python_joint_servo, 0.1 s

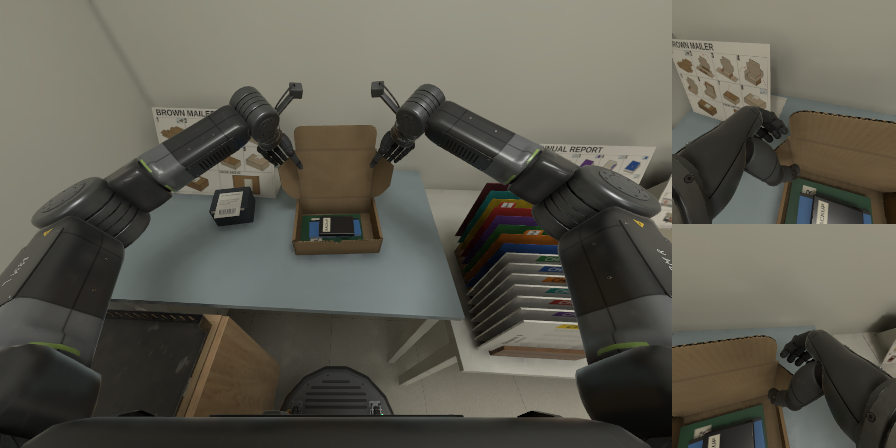R joints 85 30 -76 78 57 -73 89, 644 -123 219, 12 42 -90, 85 -50 -13, 53, tips 15 13 124, 21 81 125, 4 81 126, -12 82 122, -28 84 109. L joints 80 29 -70 81 50 -79 93, 635 123 218, 14 -42 -90, -81 -57 13, 52, tips 15 -13 124, 21 -80 126, 4 -81 125, -13 -81 122, -28 -83 109. Torso joints 372. Base. Head 0 49. Camera 74 0 586, 66 0 -76, 0 -100 0
right.servo_j([1.476, 0.519, -1.332, 1.362, 0.988, -1.266, 1.562])
right.gripper.move(0.053)
right.move_thumb(0.015, 0.013, 0.124)
right.move_index(0.021, 0.081, 0.125)
right.move_middle(0.004, 0.081, 0.126)
right.move_ring(-0.012, 0.082, 0.122)
right.move_little(-0.028, 0.084, 0.109)
left.servo_j([1.398, 0.507, -1.214, 1.417, 0.880, -1.382, 1.628])
left.gripper.move(0.052)
left.move_thumb(0.015, -0.013, 0.124)
left.move_index(0.021, -0.080, 0.126)
left.move_middle(0.004, -0.081, 0.125)
left.move_ring(-0.013, -0.081, 0.122)
left.move_little(-0.028, -0.083, 0.109)
torso.move(0.372)
base.move(0.000, 0.000, 0.000)
head.move(0.001, 0.851)

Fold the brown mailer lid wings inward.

right.servo_j([1.445, 0.615, -1.329, 1.442, 1.046, -1.054, 1.286])
right.gripper.move(0.060)
right.move_thumb(0.015, 0.008, 0.124)
right.move_index(0.021, 0.086, 0.125)
right.move_middle(0.004, 0.086, 0.126)
right.move_ring(-0.012, 0.087, 0.122)
right.move_little(-0.028, 0.088, 0.109)
left.servo_j([1.369, 0.609, -1.220, 1.509, 0.929, -1.163, 1.372])
left.gripper.move(0.059)
left.move_thumb(0.015, -0.007, 0.124)
left.move_index(0.021, -0.086, 0.126)
left.move_middle(0.004, -0.086, 0.125)
left.move_ring(-0.013, -0.086, 0.122)
left.move_little(-0.028, -0.087, 0.109)
